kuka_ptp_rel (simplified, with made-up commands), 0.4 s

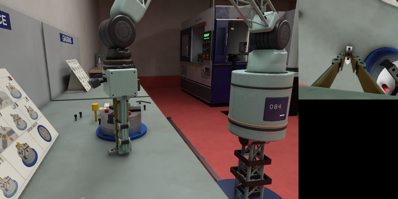R joints 66 53 96 0 32 12, 373 -752 28, 0 1 -100, -98 -21 0, 25. Torso joints 219. Camera 977 -755 307, -96 15 -22, 15 99 -1

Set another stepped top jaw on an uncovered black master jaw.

PTP_REL {A1 0.00, A2 -0.50, A3 0.13, A4 0.00, A5 0.33, A6 0.00}
GRIP(14.0)
